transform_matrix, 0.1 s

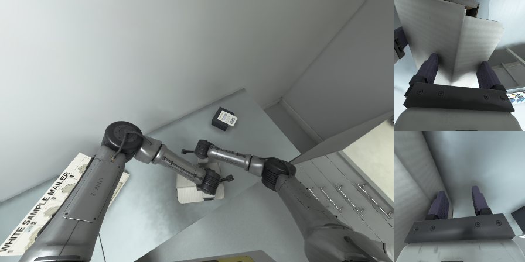R 420 -58 63, 1 0 -100, 100 -1 1, 50. L 245 -56 175, -7 0 -100, -100 1 7, 82. Base. Head -6 66. Camera 219 -6 912, 40 -4 -91, -11 -99 0
right matrix: 0.012 1.000 0.007 0.420 1.000 -0.012 -0.005 -0.058 -0.005 0.007 -1.000 0.063; gripper: 0.050
left matrix: -0.009 -0.997 -0.071 0.245 -1.000 0.010 -0.005 -0.056 0.005 0.071 -0.997 0.175; gripper: 0.082
base: 0.000 0.000 0.000
head: -0.106 1.153

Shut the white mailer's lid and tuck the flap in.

right matrix: 0.012 1.000 0.007 0.419 1.000 -0.012 -0.005 -0.058 -0.005 0.007 -1.000 0.063
left matrix: -0.010 -1.000 -0.018 0.245 -1.000 0.010 0.000 -0.056 0.001 0.018 -1.000 0.172
head: -0.104 1.152
